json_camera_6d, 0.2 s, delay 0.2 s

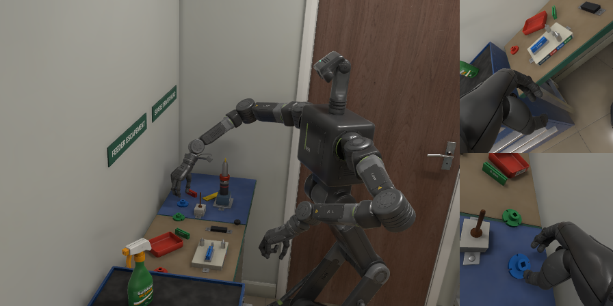R -220 183 2154, -5 93 37, -63 26 -73, 42, tips 15 18 124, 24 75 126, 6 75 125, -10 40 66, -21 39 60. L 158 362 1644, -4 92 38, 97 12 -19, 31, tips 15 -24 124, 24 -70 126, 7 -70 125, -10 -40 66, -22 -39 59. Base. Camera 1059, 5 -93 -38
{"right": {"position": [-0.220, 0.183, 2.154], "rotation": [0.777, 0.270, -0.568, -0.627, 0.264, -0.733], "gripper": 0.042, "thumb": [0.015, 0.018, 0.124], "index": [0.024, 0.075, 0.126], "middle": [0.006, 0.075, 0.125], "ring": [-0.010, 0.040, 0.066], "little": [-0.021, 0.039, 0.060]}, "left": {"position": [0.158, 0.362, 1.644], "rotation": [0.222, -0.363, 0.905, 0.974, 0.122, -0.190], "gripper": 0.031, "thumb": [0.015, -0.024, 0.124], "index": [0.024, -0.070, 0.126], "middle": [0.007, -0.070, 0.125], "ring": [-0.010, -0.040, 0.066], "little": [-0.022, -0.039, 0.059]}, "base": [0.000, 0.000, 0.000]}

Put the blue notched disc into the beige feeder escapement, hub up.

{"right": {"position": [-0.220, 0.208, 2.166], "rotation": [0.776, 0.270, -0.570, -0.629, 0.264, -0.731], "gripper": 0.042, "thumb": [0.015, 0.018, 0.124], "index": [0.024, 0.075, 0.126], "middle": [0.007, 0.075, 0.125], "ring": [-0.010, 0.040, 0.066], "little": [-0.021, 0.039, 0.060]}, "left": {"position": [0.159, 0.362, 1.644], "rotation": [0.222, -0.363, 0.905, 0.974, 0.123, -0.190], "gripper": 0.031, "thumb": [0.015, -0.023, 0.124], "index": [0.023, -0.071, 0.125], "middle": [0.007, -0.069, 0.125], "ring": [-0.010, -0.040, 0.065], "little": [-0.021, -0.039, 0.060]}, "base": [0.000, 0.000, 0.000]}
